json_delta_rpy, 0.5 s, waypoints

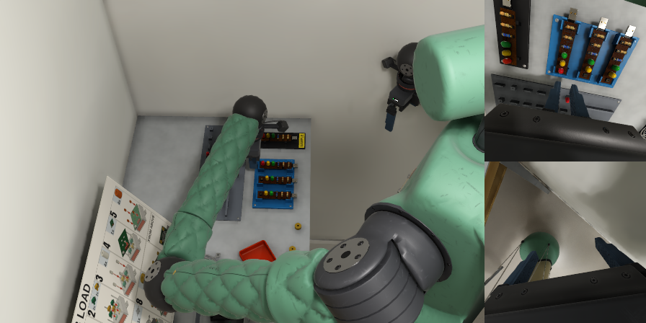R 424 -465 978, 1 1 -100, 1 -100 -1, 110. L 665 -112 909, 0 0 -100, -62 78 0, 19. Base. Camera -105 630 2359, 44 -40 -80, -73 -68 -6

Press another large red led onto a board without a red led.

{"right": {"position": {"x": 0.1, "y": 0.2, "z": 0.1}, "rotation": {"roll": 0.1, "pitch": 0.0, "yaw": 0.0}}, "left": {"position": {"x": 26.9, "y": 43.8, "z": -13.7}, "rotation": {"roll": 0.1, "pitch": 0.0, "yaw": -0.2}}}
